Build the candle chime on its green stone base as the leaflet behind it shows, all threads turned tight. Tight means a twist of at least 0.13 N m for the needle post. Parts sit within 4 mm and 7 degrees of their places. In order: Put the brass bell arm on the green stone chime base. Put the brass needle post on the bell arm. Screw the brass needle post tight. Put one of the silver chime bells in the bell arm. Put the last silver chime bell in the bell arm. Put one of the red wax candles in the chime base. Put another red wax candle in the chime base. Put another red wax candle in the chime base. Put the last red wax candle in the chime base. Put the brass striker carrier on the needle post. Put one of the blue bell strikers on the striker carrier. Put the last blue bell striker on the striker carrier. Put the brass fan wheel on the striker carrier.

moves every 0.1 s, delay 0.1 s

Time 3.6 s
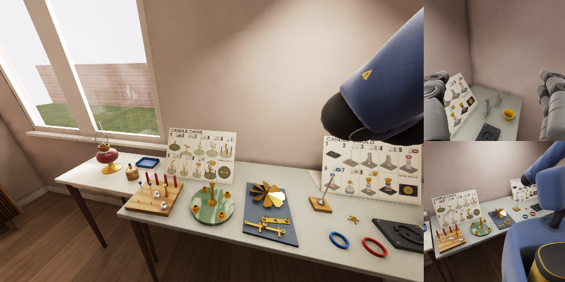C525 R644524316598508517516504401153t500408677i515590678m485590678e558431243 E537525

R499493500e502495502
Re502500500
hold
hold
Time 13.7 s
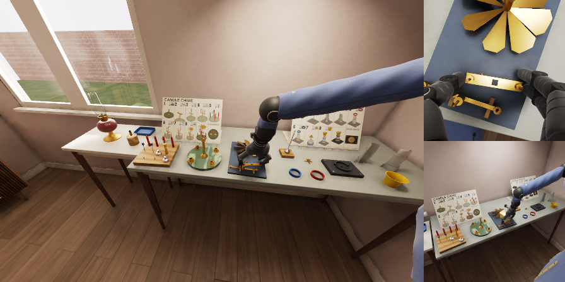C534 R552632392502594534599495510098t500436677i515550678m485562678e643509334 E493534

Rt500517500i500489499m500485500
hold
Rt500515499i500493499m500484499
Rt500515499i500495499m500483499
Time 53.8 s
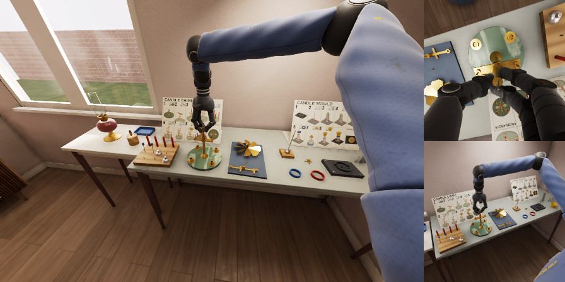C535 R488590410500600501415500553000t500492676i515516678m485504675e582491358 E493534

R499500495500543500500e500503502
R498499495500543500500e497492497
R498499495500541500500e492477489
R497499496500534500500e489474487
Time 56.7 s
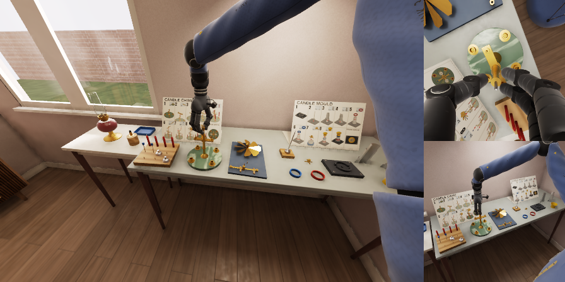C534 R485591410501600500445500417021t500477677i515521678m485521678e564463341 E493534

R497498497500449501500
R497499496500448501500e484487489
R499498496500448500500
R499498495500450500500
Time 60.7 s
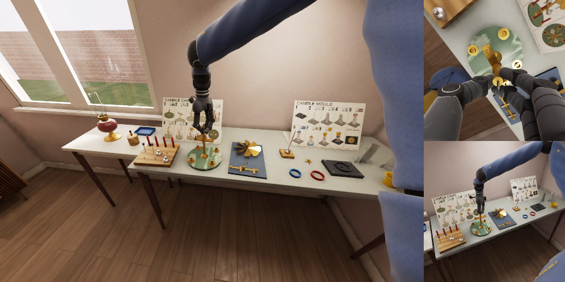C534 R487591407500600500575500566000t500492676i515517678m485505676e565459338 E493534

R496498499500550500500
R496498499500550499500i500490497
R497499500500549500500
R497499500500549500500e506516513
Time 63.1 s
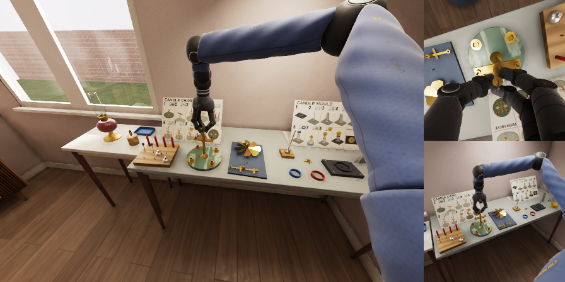C535 R489591410500600500416500554000t500492676i515517678m485504675e581491358 E493534

R498500494500543500500e500503502
R497499494500542499500t500510496i500489496e497493497
R497499495500541499500e491477489
R497499496501534500500e489473486
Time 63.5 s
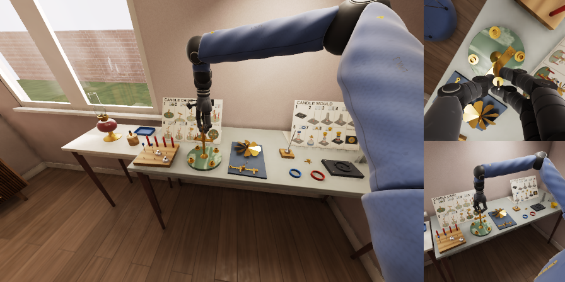C535 R488591409500600500466500594000t500492676i515517678m485504675e582490357 E493534

R497499496501524500500e495487493
R498499497500514500500e499499500
Rt500510495i500487495m500496499
hold
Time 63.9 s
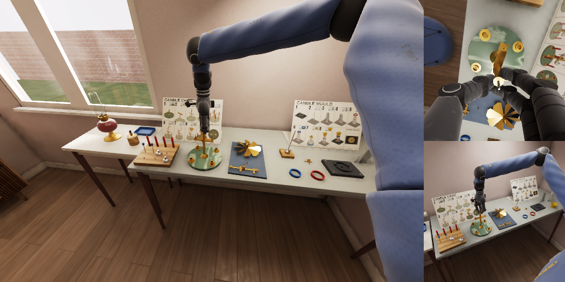C534 R489591408500600500497500600000t500493676i515517678m485505675e580483354 E493534

hold
Rt500507497i500492497m500498499
R498499499500499500500t500502499i500498499m500500499
R498499499500498500500t500499500i500501500m500501500
R498499499500496500500t500498500i500502500m500503500
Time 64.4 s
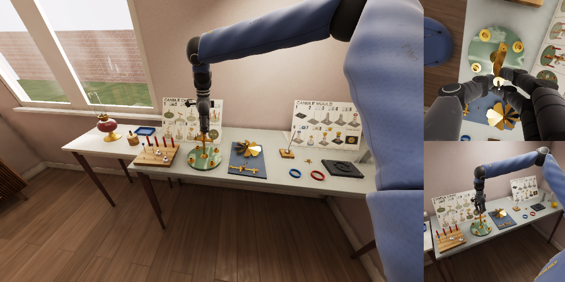C534 R488591408500600500497500600000t500492676i515518678m485505675e580483354 E493534

R499499500500488500500t500497500i500503500m500504500
R499499500500478500500t500493500i500505500m500507501
R499499501500466500500t500486500i500508500m500511502e494492496
R499498502500456500500t500488500i500504500m500511502
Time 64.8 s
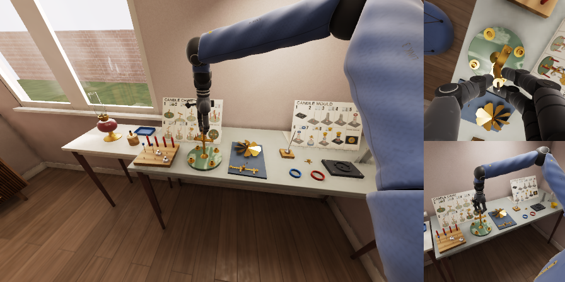C535 R488591408500600500472500596007t500487676i515522678m485510676e580482353 E493534

R499498502500452500500t500493500i500500501e491488494
R498498502500451500500i500496500m500505501
R498498502500450500500i500496500e489488493
R497499501500451500500
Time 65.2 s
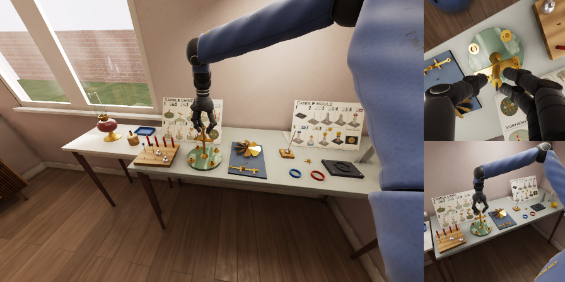C534 R488591410500600500415500553022t500477676i515523678m485520678e576476350 E493534

R497498501500451500500e488488493
R496498500500450500500
R496498500500450500500e486487491
R496499499500450500500e485486491
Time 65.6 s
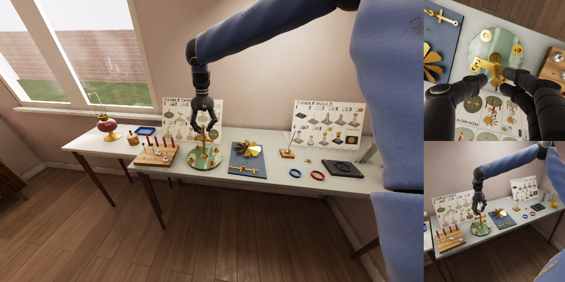C534 R487591411500600500402500480022t500477676i515522678m485520678e571470346 E493534

R496498498500449500500e485486490
R496498498500448500500e485487490
R496498498500448500500e485487490
R497498497500448500500e485487489
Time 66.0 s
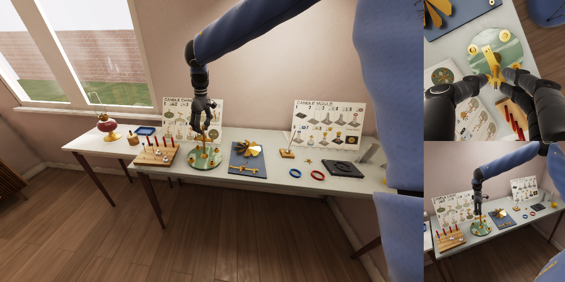C534 R486591410501600500445500417022t500477676i515521678m485520678e564463341 E493534

R497498496500449500500
R497498495499449500500e484488488
R498498496500449500500e483486487
R499499496500450500500e484488488
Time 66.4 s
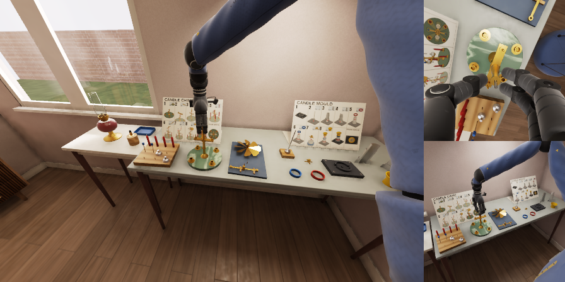C534 R485591409501600500520500402022t500477676i515521678m485520678e557456335 E493534

R500498496500452501500e488491490
R501498496500453500500e495496495
R502498496500453500500e500500500
R501499497499453500500e502502502
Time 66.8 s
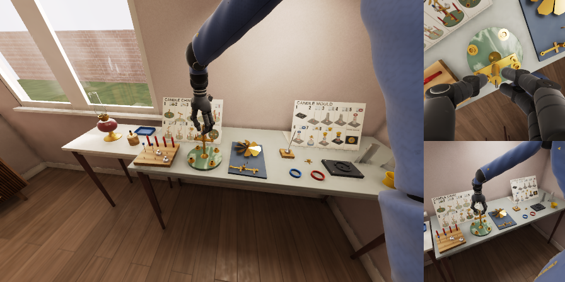C534 R485591408500600500581500441022t500477676i515521678m485520678e552451330 E493534

R501499497499453500500e502502503
R502499497500453500500e503502503
R502498498500453500500e503502502
R502498498500453500500e503503503
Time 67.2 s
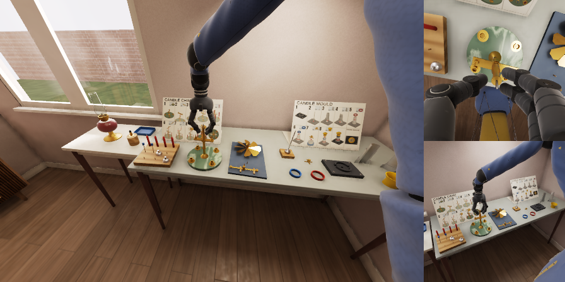C534 R486591407500600500600500509022t500477676i515521678m485520678e553451330 E493534

R502499499500453500500e503503503
R503499499500453500500e502503504
R502499500499454500500e501503504
R501498500499457500500e501503504
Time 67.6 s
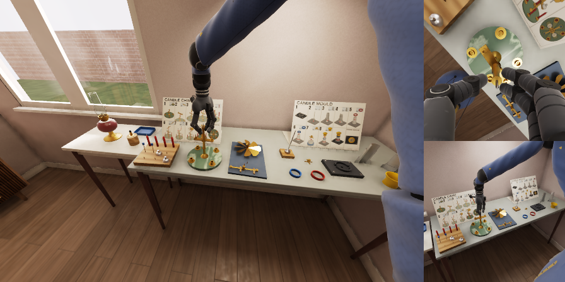C534 R488591407500600500569500572022t500477676i515521678m485520678e554451330 E493534

R501499500500464500500e501504504
R501499500500473500500e500503504
R500498500500483499500e499503504
R499498499
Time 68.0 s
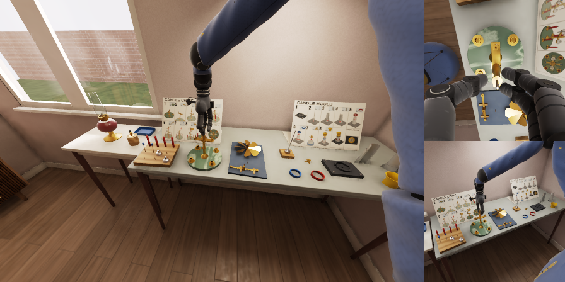C534 R488591408500600500527500596022t500477676i515521678m485520678e555451330 E493534

R498499499500499500500
R499499499
hold
hold
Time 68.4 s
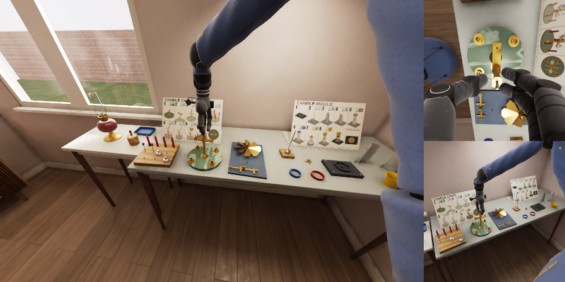C534 R488591408500600500524500597022t500477676i515521678m485520678e555452331 E493534

Rt500504500i500496500m500496500
R499499499501501500500i500495500m500495500e506507507
R499499499501502500500t500504500i500495500e509509509
Rt500504500i500495500m500495500e508509509
R499499499500501500500t500504500i500495500m500495500e506508509
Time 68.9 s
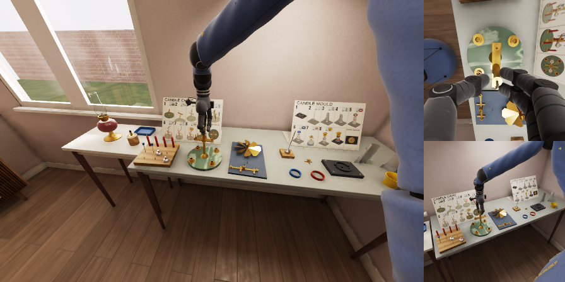C534 R488591408500600500525500597014t500481676i515518678m485516678e557453332 E493534

R499499498500501500500t500504500i500499500m500495500e506509509
R499499498500502500500t500504500m500495500e506509509
Rt500504500i500500499m500495500e506509509
R499499498500501500500t500504500m500495500
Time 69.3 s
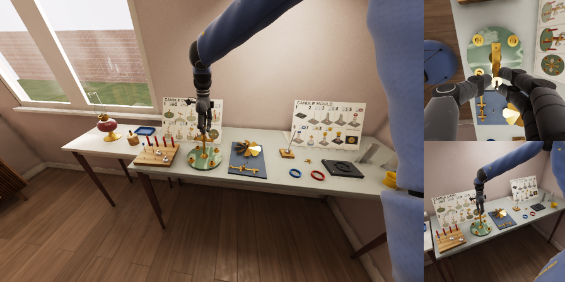C534 R488591408500600500527500596006t500485676i515516679m485511678e561455334 E493534

R499499498500501499500t500504500m500497500
R499498498500502499500t500502500m500499500
R499498499500503500500t500503499i500496499m500498499
R499499499500508500500t500505497i500492498m500495498
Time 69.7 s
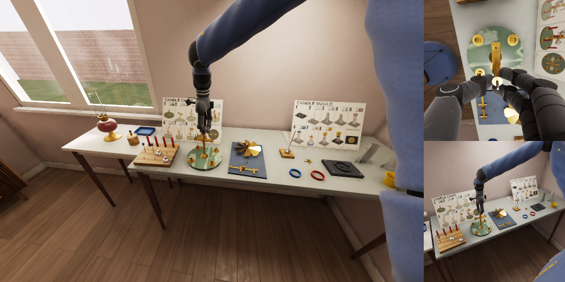C534 R488591408500600500529500596001t500489677i515517678m485507678e561456335 E493534

R499499498500516500500t500508496i500491497m500494497e512515513
R497499497500530500500e523527523
R497499497500542500500t500509496i500490496m500495497
R497499497500547500500t500510496i500489496m500494498
